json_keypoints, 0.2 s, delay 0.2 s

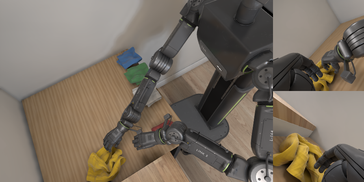R 675 99 848, 41 23 -89, 84 28 46, 28, tips 13 19 104, 18 59 105, 3 60 105, -10 60 102, -24 62 91. L 531 152 962, 22 -15 -96, -93 26 -25, 30, tips 13 -18 104, 18 -61 105, 4 -60 105, -10 -61 103, -23 -63 92. Base. Camera 567 368 1802, -11 -48 -87, -92 38 -9
{"right": {"points": [626.5, 71.5, 954.5, 654.8, 92.0, 837.2, 695.4, 105.6, 859.2], "thumb": [12.6, 18.9, 104.4], "index": [17.6, 59.4, 105.3], "middle": [3.3, 59.7, 105.1], "ring": [-10.4, 60.3, 102.2], "little": [-23.5, 62.3, 91.5]}, "left": {"points": [504.8, 170.5, 1077.9, 508.0, 158.8, 955.9, 554.4, 146.1, 968.5], "thumb": [12.6, -18.2, 104.4], "index": [17.7, -60.6, 105.2], "middle": [3.8, -60.4, 105.3], "ring": [-10.4, -60.9, 102.5], "little": [-23.2, -62.7, 91.8]}, "base": [0.0, 0.0, 0.000]}

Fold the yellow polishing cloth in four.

{"right": {"points": [626.8, 71.4, 955.4, 655.3, 91.7, 838.2, 695.6, 105.3, 860.1], "thumb": [12.3, 18.7, 104.9], "index": [17.6, 59.3, 105.3], "middle": [3.3, 60.0, 105.2], "ring": [-10.4, 60.2, 102.3], "little": [-23.5, 62.2, 91.5]}, "left": {"points": [504.9, 170.4, 1078.9, 508.2, 158.7, 956.9, 554.4, 146.0, 969.5], "thumb": [12.7, -17.8, 104.4], "index": [17.7, -60.8, 105.3], "middle": [3.7, -60.4, 105.4], "ring": [-10.5, -61.5, 102.6], "little": [-23.2, -63.0, 91.8]}, "base": [-0.1, 0.0, 0.000]}
